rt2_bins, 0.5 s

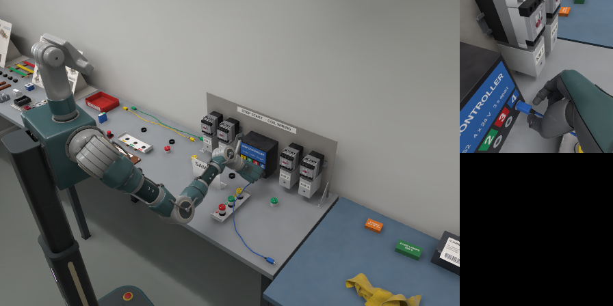R 703 -180 91, 55 33 -77, 33 -93 -17, 6, tips 13 34 123, 15 67 125, 7 45 63, -10 43 55, -22 42 51. Base. Camera -278 -1162 1255, 51 61 -61, 75 -66 -2

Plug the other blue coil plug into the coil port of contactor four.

0 71 85 160 111 163 160 206 130 119 129 128 132 129 128 127 137 128 126 133 128 127 133 128 128 128
